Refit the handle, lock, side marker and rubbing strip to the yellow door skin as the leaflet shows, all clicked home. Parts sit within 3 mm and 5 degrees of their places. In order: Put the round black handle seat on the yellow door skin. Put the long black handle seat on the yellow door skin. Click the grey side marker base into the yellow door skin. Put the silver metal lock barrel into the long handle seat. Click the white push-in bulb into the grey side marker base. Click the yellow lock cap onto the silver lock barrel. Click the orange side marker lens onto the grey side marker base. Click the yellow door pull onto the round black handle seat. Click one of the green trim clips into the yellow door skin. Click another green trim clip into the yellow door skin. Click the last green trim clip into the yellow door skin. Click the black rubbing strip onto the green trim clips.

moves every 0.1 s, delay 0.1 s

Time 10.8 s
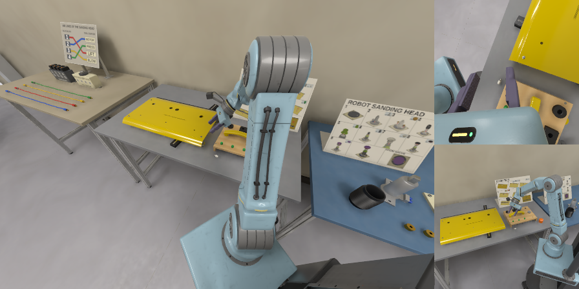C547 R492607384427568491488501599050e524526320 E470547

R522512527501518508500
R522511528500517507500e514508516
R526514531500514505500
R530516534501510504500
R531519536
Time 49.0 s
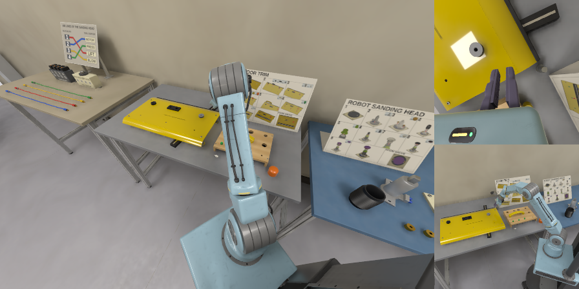C547 R498621441457582537566500575012e507545348 E470547

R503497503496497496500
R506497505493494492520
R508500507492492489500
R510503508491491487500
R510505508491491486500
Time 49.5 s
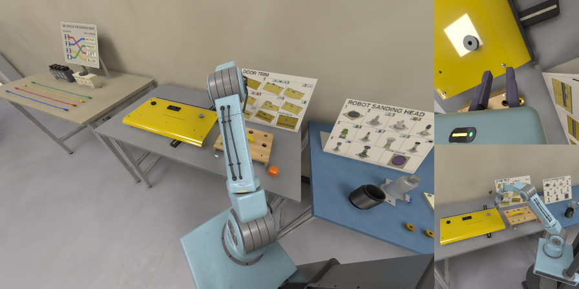C547 R500620444466591525558500581031e506549353 E470547

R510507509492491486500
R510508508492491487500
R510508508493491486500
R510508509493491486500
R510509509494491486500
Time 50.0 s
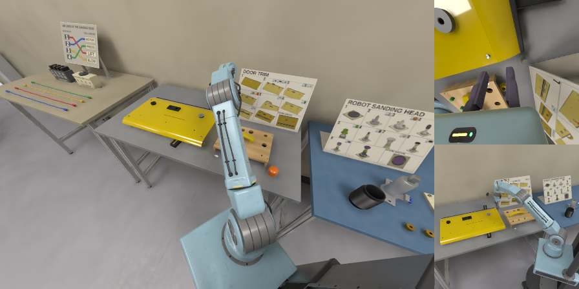C547 R506623448488599506543499590032e504562363 E470547

R512510509494491485500
R511510509495491485500
R511512510495491485500
R512513510496492485500
R510514508497493487500
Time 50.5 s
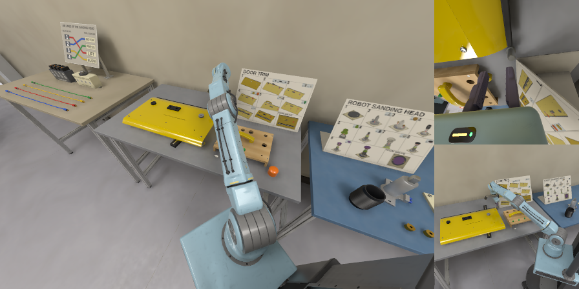C547 R512629453515599496527500596032e504580372 E470547

R508515506497494490500
R505510503499496494500
hold
R499499500500500500500
R500500501
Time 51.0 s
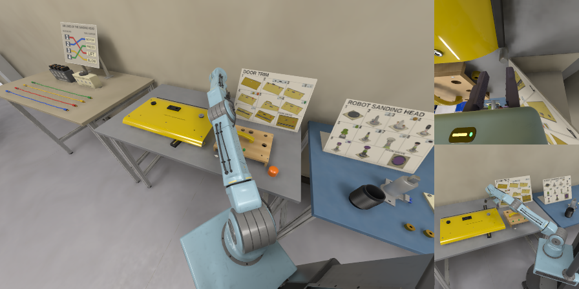C547 R515634455528596495520499598032e504590376 E470547

hold
R500501500
R499508503
R499515506
R501518505
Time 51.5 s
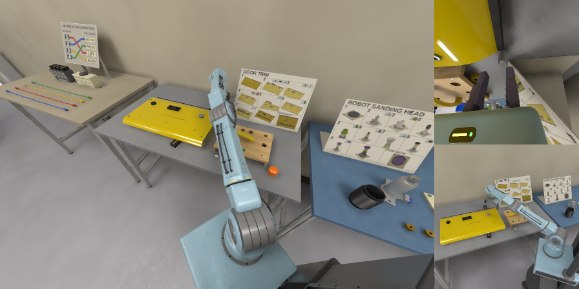C547 R514636456528596494520500598032e505592377 E470547

R502517502
R500514500
R500514500
R500508498
R500502497
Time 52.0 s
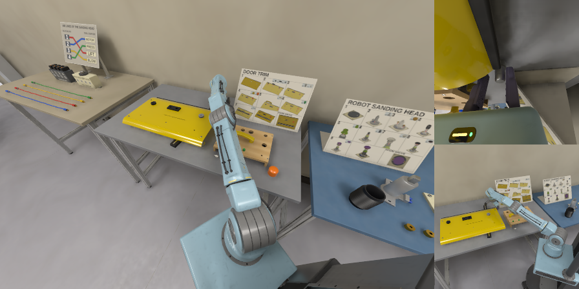C547 R515644457528596494520500598032e505596378 E470547

R500499497
hold
hold
R500500500500500500476
hold
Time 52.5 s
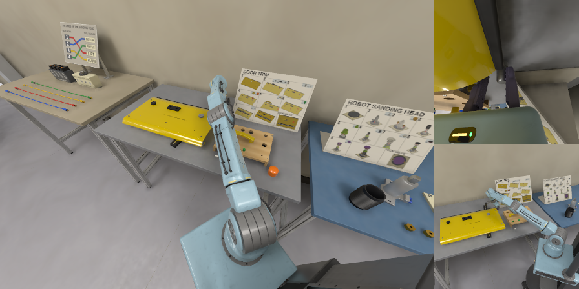C547 R515644456528596494520500598032e503593377 E470547

hold
hold
hold
hold
hold
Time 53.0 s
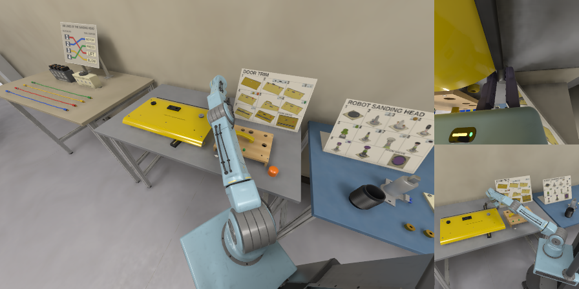C547 R515644456528596494520500598017e503593377 E470547

hold
R500492501
R500483501
R500474500
R499470499
R496474495500500502500
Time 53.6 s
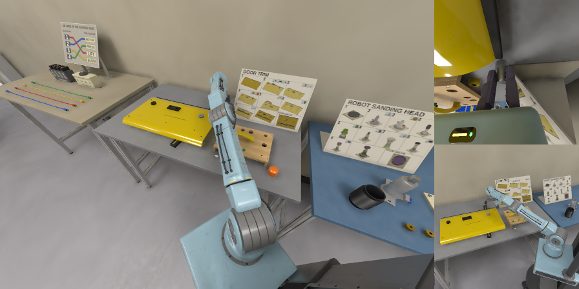C547 R515638456528596495520500598017e505593377 E470547

R492480490501499505500
R489484487501499508500
R489488487502499513500
R489493489503498517500
R488494489503498518500
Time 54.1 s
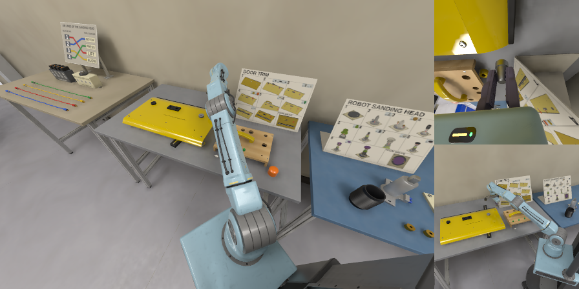C547 R511628451516599497519500598017e503578371 E470547

R488495490503498519500
R489495490503498519500
R489494489503498519500
R489496489503498519500
R490496489503498519500
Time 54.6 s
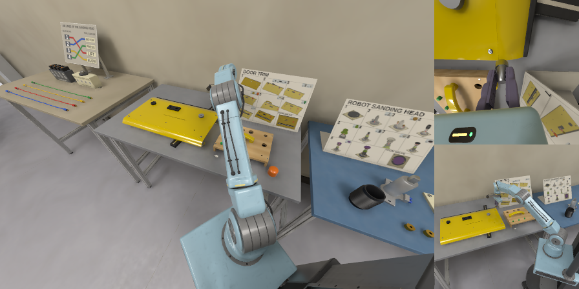C547 R505625446481598503515500599017e508563364 E470547

R489495489502498519500
R489496490502498519500
R490497489502498519500
R491497489502497519500
R490497489502497519500
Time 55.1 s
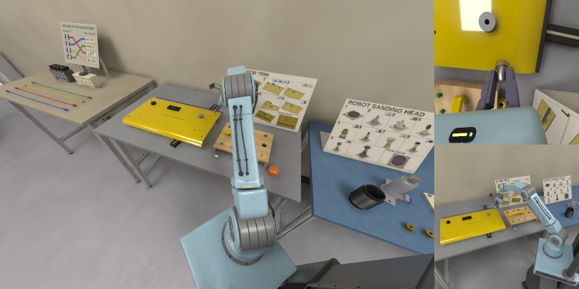C547 R499623440448585506512500599017e517555359 E470547

R490497489501498519500
R490498489501498520500
R491499489501498519500
R491501489501498519500
R491501489501498519500
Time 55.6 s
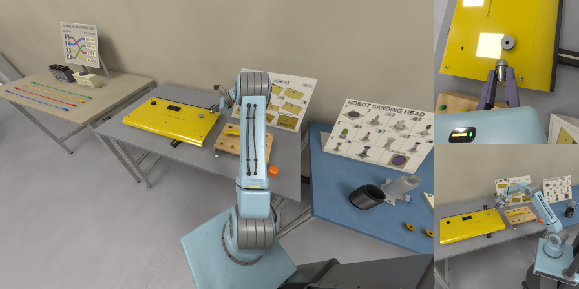C547 R493622434421561506507500600017e527554358 E470547

R492504489501497519500
R492507490501498518500
R494513492500498515500
R496515494500499510500
R498509497
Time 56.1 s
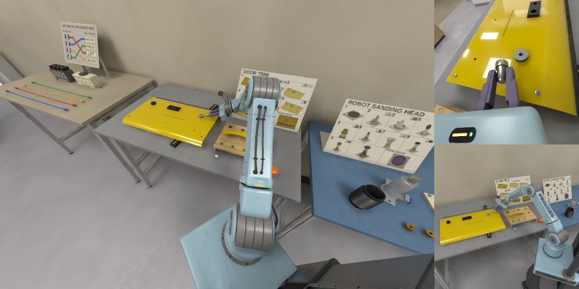C547 R489626429405532503504500600017e536559362 E470547

R500502499500500501500
R500500500
hold
hold
R500506500500500501500
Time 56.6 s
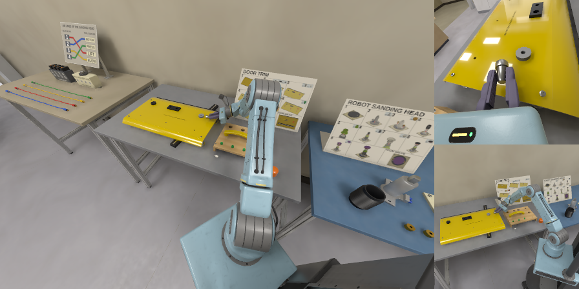C547 R489628428404528503503500600017e537561363 E470547

R501511500501500501500
R501511501
R500507500
R500504500
hold
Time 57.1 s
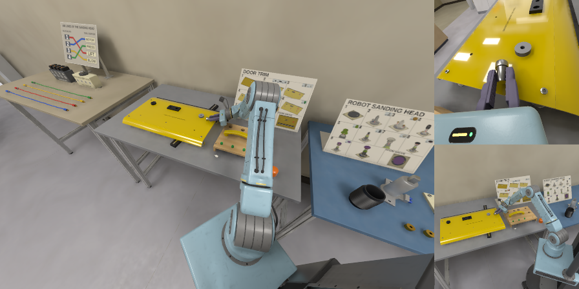C547 R489632428404528503503500600017e538564365 E470547

hold
R500501500500500500510
hold
hold
hold
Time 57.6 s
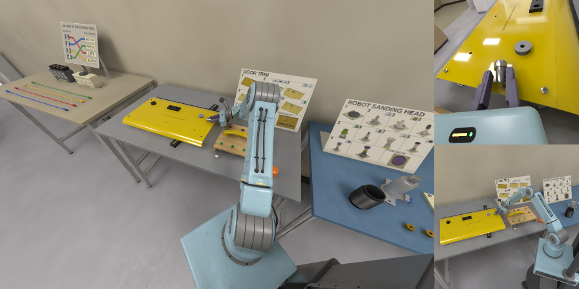C547 R489633428404527503503500600027e538564365 E470547

R500499501
R500500503
R504495503
R512485501
R516477500500500496511
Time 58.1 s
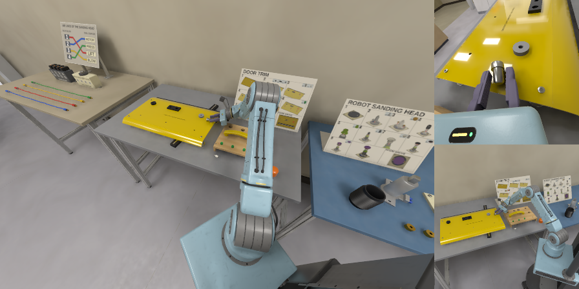C547 R490631429404527503503500600027e538564365 E470547

R513478500500500490500
R506483500500500486500
R502489500499500483500
R498494500499500482500
R496497500499500482500
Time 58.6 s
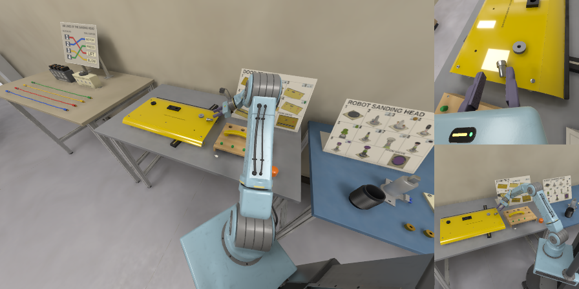C547 R495622429412548503503500600038e534555359 E470547

R496498501499500482500
R496499501500500482500
R495500501500500482500
R495499501500500482500
R495500500499500482500
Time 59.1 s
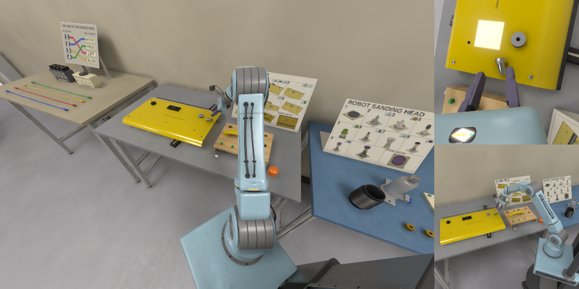C547 R492621429433574502503500600038e522549354 E470547

R495500500499500482500
R494500501500500481500
R494501501500500481500
R494501500500500482500
R495501500499500482500
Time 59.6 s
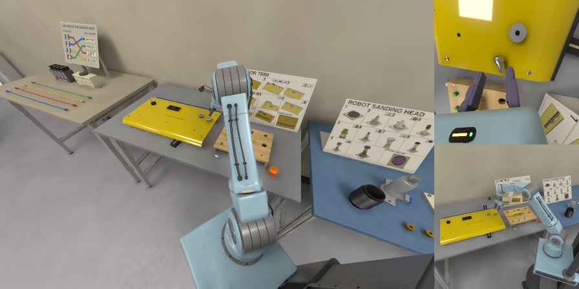C547 R489621429462593501503500600038e509547351 E470547

R494501501499500482500
R494502501500500482500
R494502500500500482500
R494501500500500482500
R494503501499500481500
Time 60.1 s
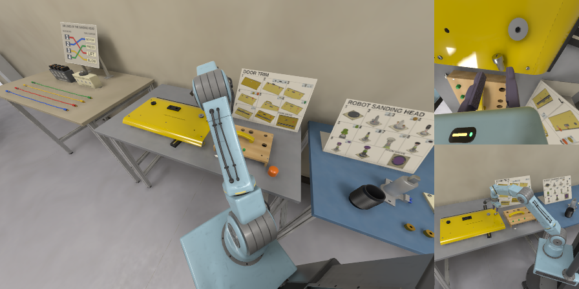C547 R486621430495600501503500600038e496550350 E470547

R494502501499500482500
R495504501500500482500
R495506501500500483500
R496506500500501488500
R498503500500501494500
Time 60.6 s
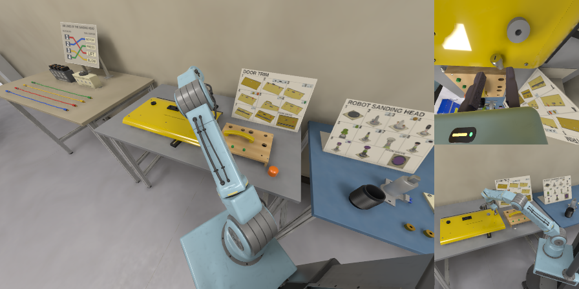C547 R483623430527596500502500600038e482558351 E470547

hold
hold
hold
hold
R501505498499498494500
R501509497499497488500
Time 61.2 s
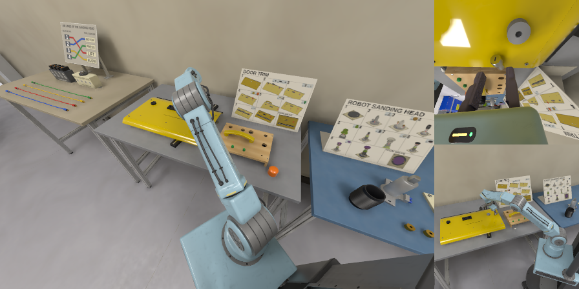C547 R483624430531595500503499600038e480560351 E470547

R500514497499497489500
R502516497500498493500
R503517499
R502515499500500499500
R503510498
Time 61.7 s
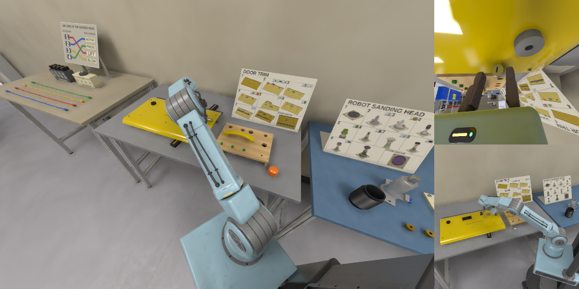C547 R484631429544590500499500600038e474564350 E470547

R501504497
hold
hold
R500500500500500500474
hold
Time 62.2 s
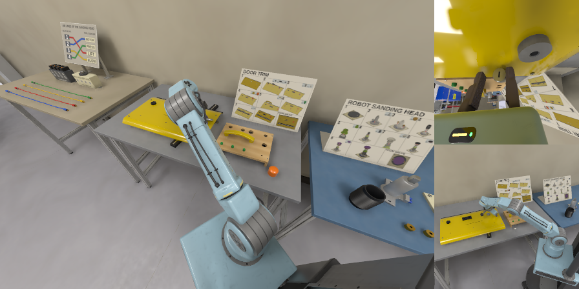C547 R485633428544590500499500600038e473565350 E470547

hold
hold
hold
hold
hold
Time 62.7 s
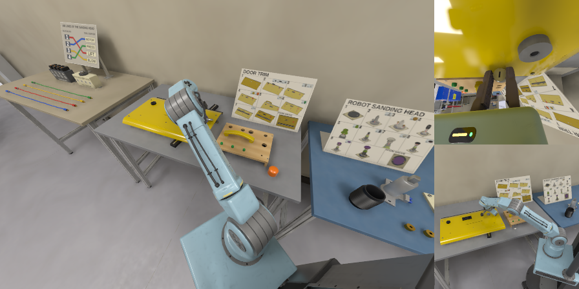C547 R485633428544590500499500600023e473564350 E470547

hold
R497491502
R492483506500500501500
R484483510500501505500
R478487514500502510500
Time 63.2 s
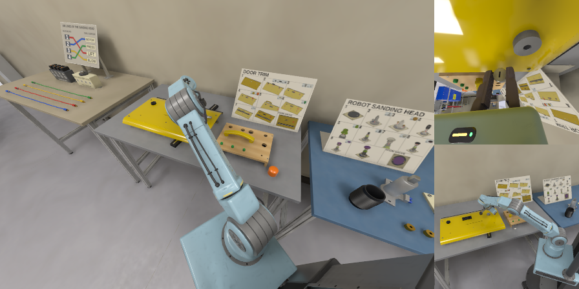C547 R482629430542591500499500600023e474565351 E470547

R477491514500502515500
R478493513500502518500
R478494513500502519500
R478495513501503520500
R479496512501503520500
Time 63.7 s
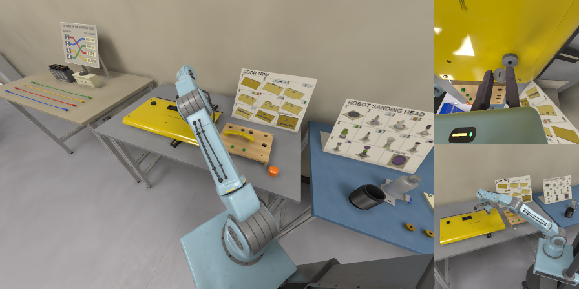C547 R470625437515599499503501600023e480568357 E470547

R478495512501503520500
R478495513501502519500
R479495513502502519500
R479496513502503519500
R478496513502503519500
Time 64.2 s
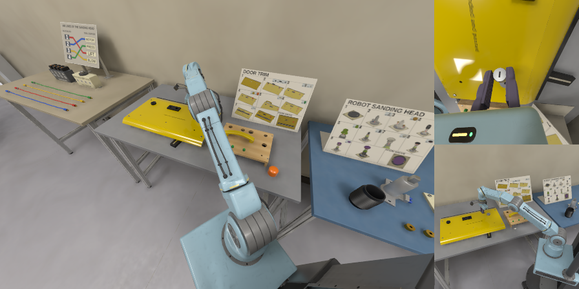C547 R458622443479598501508500600023e488571363 E470547

R478496513502503519500
R479496513502503520500
R479496513502502519500
R479497513503502519500
R479497513503503519500
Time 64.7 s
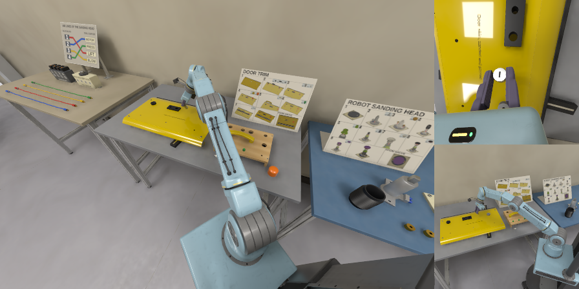C547 R447620450448585506512501599023e493576368 E470547

R480497513503503519500
R480499514503503519500
R480500513503503519500
R482503512503503517500
R485506510503502514500
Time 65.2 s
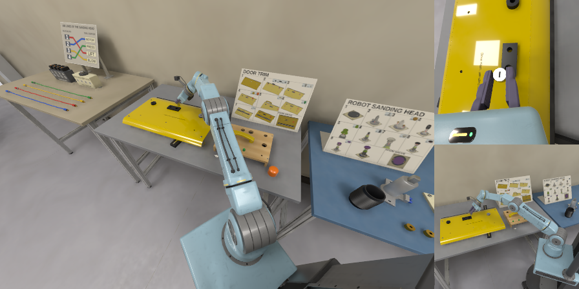C547 R436620457423562513517501598023e497582371 E470547

R492505505502501508500
R498502502
R499499500500501501500
hold
hold
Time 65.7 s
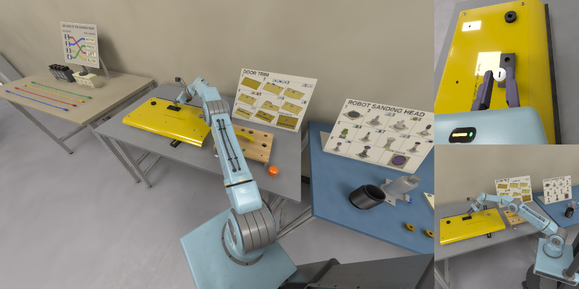C547 R433622459417553516519500598023e498585373 E470547

R500506499500499500500
R499512499501499499500
R499513500
R499510500
R500511500
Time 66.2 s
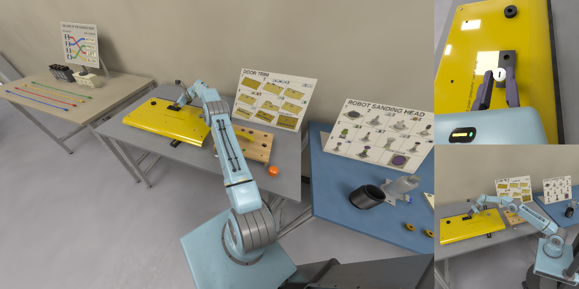C547 R433626459417554516519499598023e498586373 E470547

R500514500
R500514500
R500511500
hold
hold
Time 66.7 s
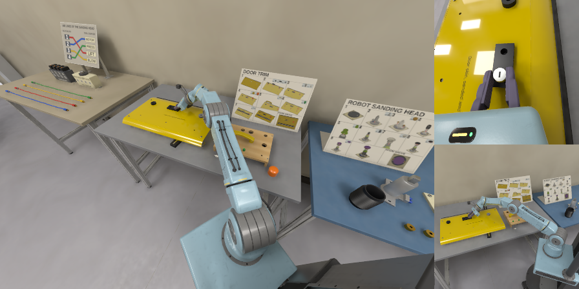C547 R433632459417554516519499598023e498588374 E470547

hold
R500500500500500500510
hold
hold
hold
R500500501
